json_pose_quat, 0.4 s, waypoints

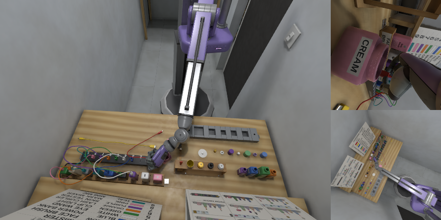R 798 -407 51, -20 -87 -45, 97 -23 0, 0, tips 16 35 104, 19 60 103, 7 33 70, -8 29 64, -17 31 57. Base. Camera 1051 -312 891, -55 3 -83, 9 100 -2
{"arm": {"position": [0.798, -0.407, 0.051], "rotation": [0.324, 0.668, 0.530, -0.410], "gripper": 0.000, "thumb": [0.016, 0.035, 0.104], "index": [0.019, 0.060, 0.103], "middle": [0.007, 0.033, 0.070], "ring": [-0.008, 0.029, 0.064], "little": [-0.017, 0.031, 0.057]}, "base": [0.000, 0.000, 0.000]}

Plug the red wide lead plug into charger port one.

{"arm": {"position": [0.796, -0.408, 0.045], "rotation": [0.320, 0.673, 0.524, -0.413], "thumb": [0.020, 0.057, 0.089], "index": [0.024, 0.039, 0.089], "ring": [-0.008, 0.029, 0.063], "little": [-0.016, 0.031, 0.058]}}
